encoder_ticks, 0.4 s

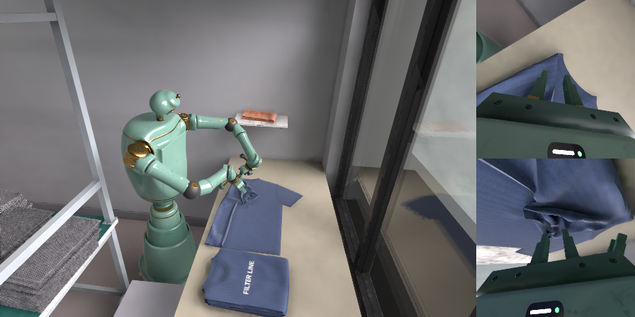R joints 65 1 -85 77 63 -67 46, 486 148 880, 32 44 -84, -79 61 2, 26. L joints 92 33 -125 74 134 -111 36, 428 346 872, -47 39 -79, 63 77 0, 31. Torso joints 363. Base. Camera 884 -1257 1877, -26 84 -47, 96 30 1
2782,2056,1083,2926,2766,1290,2576,26,3089,2423,626,2893,3571,785,2462,31,363,0,0,2048

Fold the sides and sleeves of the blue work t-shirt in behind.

2781,2029,1080,2891,2748,1289,2586,26,3084,2427,625,2878,3574,786,2460,31,363,0,0,2048
